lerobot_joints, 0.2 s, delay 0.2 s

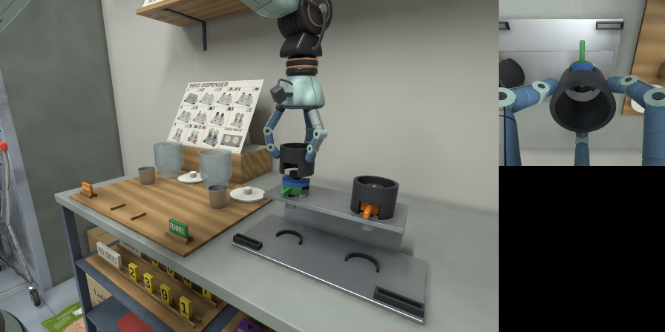R joints 25 25 81 3 66 -85, 490 -232 201, 0 -1 -100, 52 86 -1, 65, tips 0 -39 144, 36 20 145, -36 21 145. Torso joints 276. Base. Camera 15 -434 311, 80 54 -26, 56 -83 0
{"j1.pos": 25.3, "j2.pos": 25.5, "j3.pos": 81.2, "j4.pos": 3.0, "j5.pos": 66.2, "j6.pos": -85.3, "grip.pos": 46, "thumb_x.pos": 0.0, "thumb_y.pos": -39.3, "thumb_z.pos": 143.7, "index_x.pos": 35.6, "index_y.pos": 20.4, "index_z.pos": 145.1, "middle_x.pos": -35.7, "middle_y.pos": 20.9, "middle_z.pos": 144.8, "t1.pos": 276.2, "forward.pos": 0.0, "left.pos": 0.0, "turn_left.pos": 0.0}

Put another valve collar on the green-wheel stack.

{"j1.pos": 25.3, "j2.pos": 26.2, "j3.pos": 81.2, "j4.pos": 3.0, "j5.pos": 65.9, "j6.pos": -84.8, "grip.pos": 35, "thumb_x.pos": 0.0, "thumb_y.pos": -24.5, "thumb_z.pos": 139.7, "index_x.pos": 14.7, "index_y.pos": 9.9, "index_z.pos": 139.2, "middle_x.pos": -14.7, "middle_y.pos": 9.5, "middle_z.pos": 138.6, "t1.pos": 276.2, "forward.pos": -0.2, "left.pos": 0.1, "turn_left.pos": 0.0}
